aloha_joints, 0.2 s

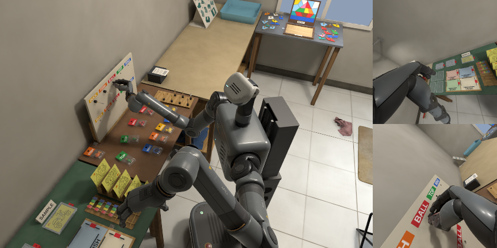R joints 19 15 28 101 123 56 -43, 616 -597 1080, 84 -54 0, -54 -84 0, 7, tips 17 32 123, 24 57 125, 6 55 125, -13 51 121. L joints 57 97 -3 105 98 -103 31, 467 387 1355, 0 0 -100, -100 0 0, 96, tips 17 13 122, 29 -106 123, 6 -107 125, -18 -107 121. Torso joints 652. Base. Camera 414 778 2098, -11 -69 -71, -99 15 1
[0.988, 1.697, -0.053, 1.839, 1.713, -1.799, 0.533, 1.00, 0.017, 0.013, 0.122, 0.029, -0.106, 0.123, 0.006, -0.107, 0.125, -0.018, -0.107, 0.121, 0.327, 0.259, 0.487, 1.764, 2.155, 0.973, -0.748, 0.08, 0.017, 0.032, 0.123, 0.024, 0.057, 0.125, 0.006, 0.055, 0.125, -0.013, 0.051, 0.121, 0.652, 0.000, 0.000, 0.000]

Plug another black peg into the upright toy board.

[0.988, 1.697, -0.054, 1.839, 1.713, -1.799, 0.533, 1.00, 0.017, 0.013, 0.122, 0.029, -0.106, 0.123, 0.006, -0.107, 0.125, -0.018, -0.107, 0.121, 0.336, 0.264, 0.490, 1.757, 2.158, 0.973, -0.752, 0.00, 0.018, 0.041, 0.121, 0.024, 0.052, 0.123, 0.006, 0.051, 0.123, -0.013, 0.051, 0.121, 0.652, 0.000, 0.000, 0.000]
